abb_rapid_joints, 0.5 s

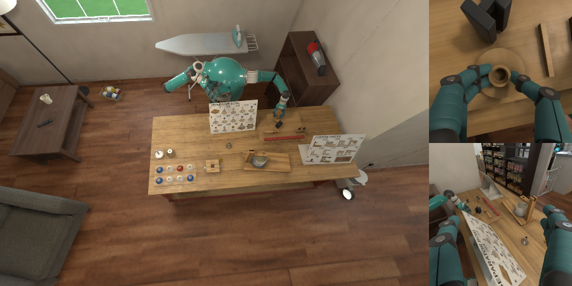R joints 85 54 -18 124 98 -60 106, 358 25 1321, 20 93 -29, 98 -21 1, 126, tips 0 -75 146, 12 74 147, -12 74 147. L joints -40 42 60 126 -103 86 -101, 159 571 905, 37 2 -93, 7 -100 0, 25, tips 0 22 146, 12 -21 147, -12 -20 147. Torso joints 471. Base. Camera 1238 203 2351, -41 -9 -91, -24 97 1
T_ROB_R: MoveAbsJ [85.0,53.7,-18.2,123.7,97.6,-60.3,106.3], vmax, fine, tool0;
T_ROB_R: g_MoveTo 126.1;
T_ROB_R: Set_thumb [0.0,-74.9,145.6];
T_ROB_R: Set_index [11.5,73.6,146.7];
T_ROB_R: Set_middle [-11.5,73.6,146.7];
T_ROB_L: MoveAbsJ [-40.3,42.2,60.2,125.9,-103.2,85.9,-101.4], vmax, fine, tool0;
T_ROB_L: g_MoveTo 25.0;
T_ROB_L: Set_thumb [0.0,21.6,145.6];
T_ROB_L: Set_index [11.5,-20.7,146.6];
T_ROB_L: Set_middle [-11.5,-20.4,146.9];
Set_torso [470.8];
Set_base [0.0,0.0,0.0];

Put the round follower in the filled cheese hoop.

T_ROB_L: MoveAbsJ [-41.9,45.9,67.1,126.6,-97.3,89.6,-98.7], vmax, fine, tool0;
T_ROB_L: g_MoveTo 10.2;
T_ROB_L: Set_thumb [0.0,7.7,140.9];
T_ROB_L: Set_index [11.5,-9.6,143.6];
T_ROB_L: Set_middle [-11.5,-9.3,142.8];
Set_base [0.0,0.1,0.0];
